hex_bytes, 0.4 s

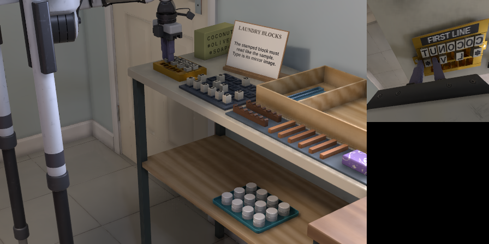R -63 649 1978, 1 100 0, 57 -1 -82, 23. Base. Camera 690, -1 41 91, 100 2 0

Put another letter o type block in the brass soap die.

8017FF79B800800800BA5800800800
